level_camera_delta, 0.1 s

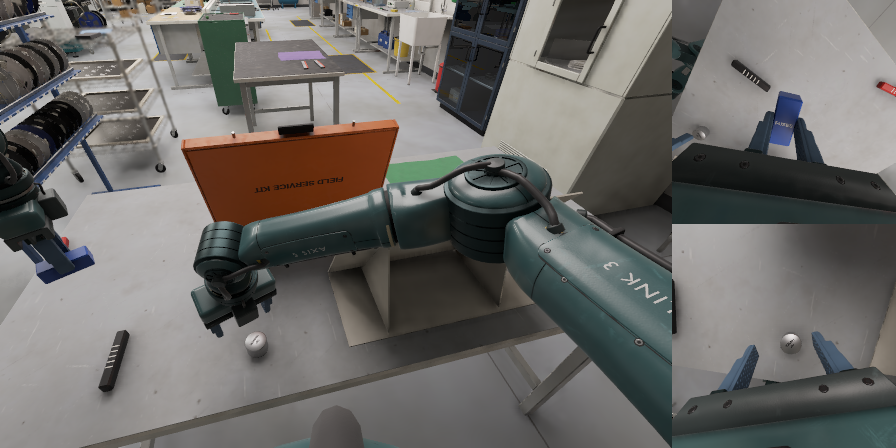R -163 467 304, -14 97 20, 83 0 56, 75. L -449 366 347, 0 100 1, -63 -1 77, 29. Base. Head 0 40. Camera 561, 0 64 77, 100 0 0

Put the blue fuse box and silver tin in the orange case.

R500500500 L500500500500499500496 B500500500 E499500
